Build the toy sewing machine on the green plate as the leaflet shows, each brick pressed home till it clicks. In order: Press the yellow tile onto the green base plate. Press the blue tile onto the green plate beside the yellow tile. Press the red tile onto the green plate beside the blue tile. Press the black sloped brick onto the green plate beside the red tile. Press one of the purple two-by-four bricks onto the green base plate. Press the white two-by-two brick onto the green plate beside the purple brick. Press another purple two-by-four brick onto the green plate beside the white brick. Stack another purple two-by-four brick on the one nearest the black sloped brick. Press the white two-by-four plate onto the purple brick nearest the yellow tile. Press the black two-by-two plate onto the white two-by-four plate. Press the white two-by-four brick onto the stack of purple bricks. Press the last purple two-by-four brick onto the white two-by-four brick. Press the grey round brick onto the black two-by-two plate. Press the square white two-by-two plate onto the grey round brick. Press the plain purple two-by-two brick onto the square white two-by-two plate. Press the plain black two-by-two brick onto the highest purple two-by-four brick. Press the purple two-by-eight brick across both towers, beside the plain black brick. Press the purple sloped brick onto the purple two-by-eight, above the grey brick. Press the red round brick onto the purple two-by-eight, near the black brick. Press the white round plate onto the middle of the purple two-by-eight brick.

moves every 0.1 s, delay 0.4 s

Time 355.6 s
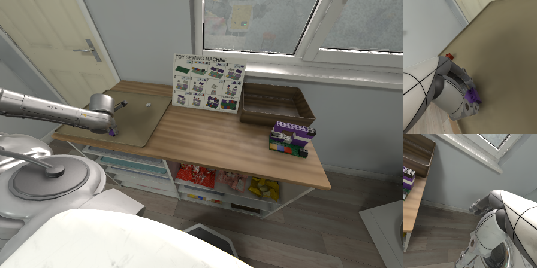C549 R653572276500600500563500578104t509490633i525612635m507613635r489613631e632502172 L389628370500600500589500454026t515470634i526427635m507428635r489457570e369524300 E524548

L519478501500504500500t503467487r500499497
L536480503500507500500t503467487r500499497
L548484505500510500500t503467487r500499497
L553487505500511500500t503467487
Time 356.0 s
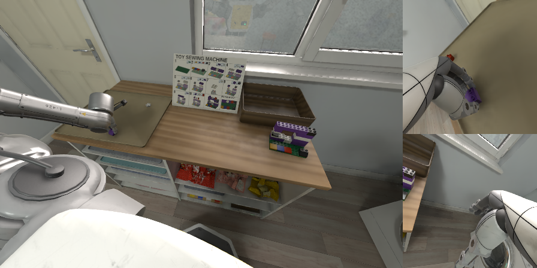C549 R653572276500600500563500578104t509490633i525612635m507613635r489613631e632502171 L389625370500600500589500454025t515469634i525427635m506428635r489457566e369523299 E524548

L554489505500512500500t503467487r500499498
L554490505500512500500t503467487
L554490504500512500500t503467487r500499499
L554490503500512499500t503467487r500499499e518506530
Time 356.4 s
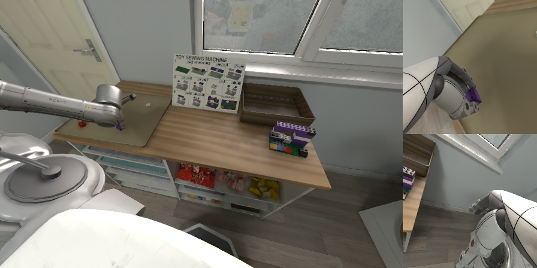C549 R653572276500600500563500578104t509490633i525612635m507613635r489613631e632502172 L404618372500600500583500444025t515469634i526427635m508428635r489456562e370523301 E524548

L555490503500512499500t503467487e521506532
L555491502500512500500t503467487
L554493500500512500500t503467487
L554493500500512499500t503467487
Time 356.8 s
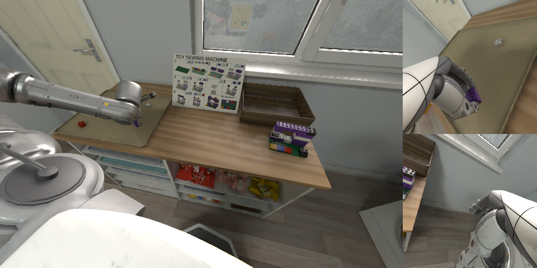C549 R653572276500600500563500578104t509490633i525612635m507613635r489613631e632502171 L427614374500600500572501431025t515469634i526427635m508428635r489454561e375527312 E524548

L555493499500512499500t503467487
L555494498500512500500t503467487e533505532
L555494497500512500500t503467487e537504531
L555494496500512499500t502468487e538503528
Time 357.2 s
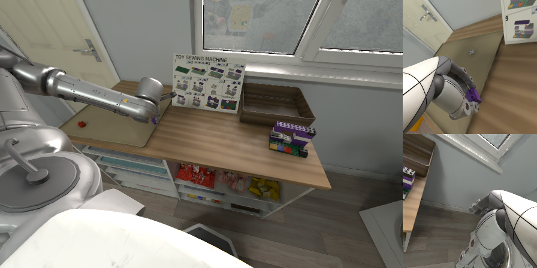C549 R653572276500600500563500578104t509490633i525612635m507613635r489613631e632502171 L450610375500600500559501419025t515469634i526427635m508428635r489454560e384530326 E524548

L554494495500511499500t502468487
L554494495500511500500t502468487
L554493495500512500500t502468487
L554493495500512499500t502468487
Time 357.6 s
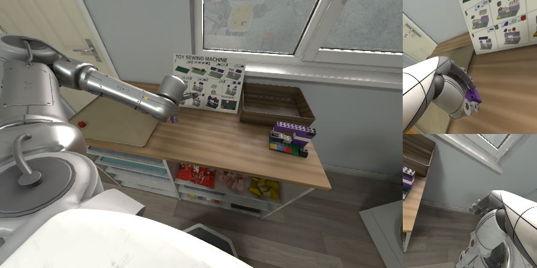C549 R653572276500600500563500578104t509490633i525612635m507613635r489613631e632502171 L474608374500600500544500410025t515469634i526427635m508428635r489454560e398533339 E524548

L554493495500512499500t502468487e543502517
L554494494500512499500t502468487e545498514
L554493494500512499500t502468487
L553493494500512499500t502468487
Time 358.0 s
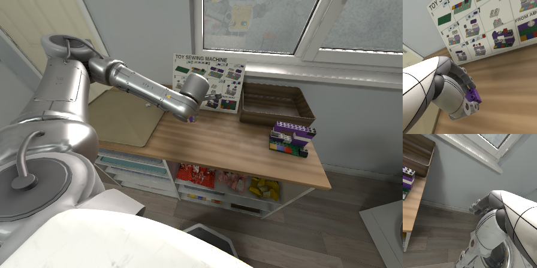C549 R653572276500600500563500578104t509490633i525612635m507613635r489613631e632501171 L497606372499600500528500404025t515469634i526427635m508428635r489454560e415535349 E524548

L554492494500512499500t502468487
L553493494500512499500t502468488
L553492494501512499500t502468488e542500503
L553493493501512499500t502468487e544496500
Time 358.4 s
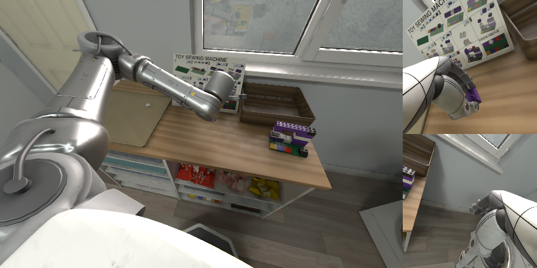C549 R652572276500600500563500578104t509490633i525612635m507613635r489613631e631501171 L520603370500600500511500401025t515469634i526427635m508428635r489454560e433535355 E524548

L553493493500512499500t502468487
L553492494500512499500t502468487
L553492494500512499500t502468487
L553492494501512499500t502468487
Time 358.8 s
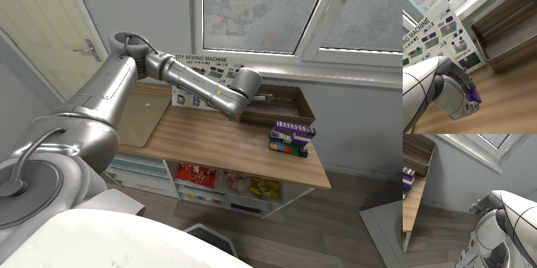C549 R652572276500600500563500578104t509490633i525612635m507613635r489613631e631501171 L543600368499600500494500400025t515469634i526427635m508428635r489454560e452535358 E524548

L552492494501510498500t502468487e543499490
L551493495500507498500t502468488
L546496495500504499500t502468488
L540499496t502468488
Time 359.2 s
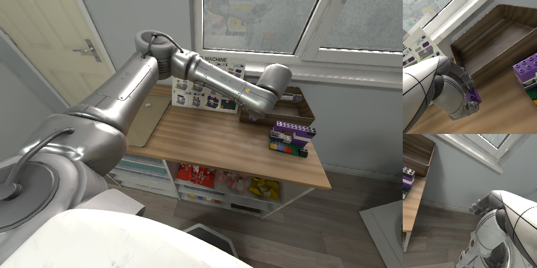C549 R652572276500600500563500578104t509490633i525612635m507613635r489613631e631501171 L566598365499600500476499403025t515469634i526427635m508428635r489454560e470535356 E524548

L530504497t502468487
L521508498t502468487
L511509499t502468487
L504509499t502468488
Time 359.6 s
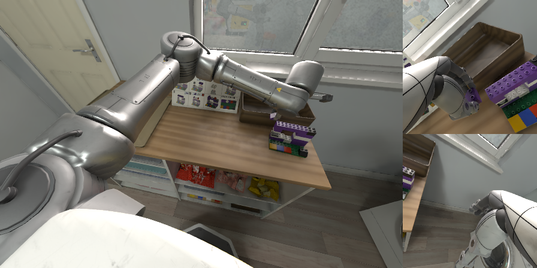C549 R652572276500600500563500578104t509490633i525612635m507613635r489613631e631501171 L587595363499600500468499405025t515469634i526427635m508428635r489454560e488534352 E524548

L500505500t502468488
Lt502468488
Lt502468487
Lt502468487
